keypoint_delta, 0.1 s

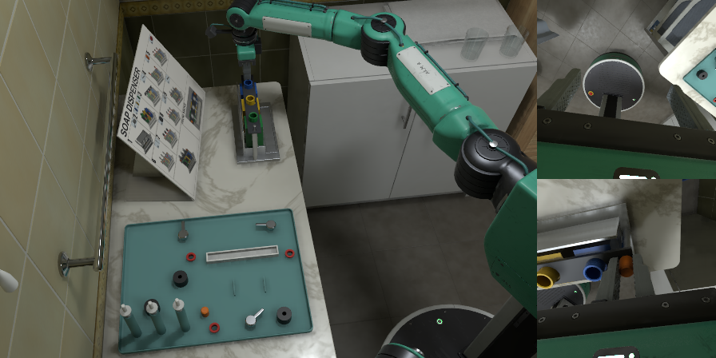R -64 1030 1175, 1 100 1, -11 0 99, 17. L 142 814 173, 0 100 0, -57 0 83, 110. Base. Camera 1175, 0 79 61, 100 0 0

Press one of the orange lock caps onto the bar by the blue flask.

R501504502499499508501499491 L500500501 B500500500
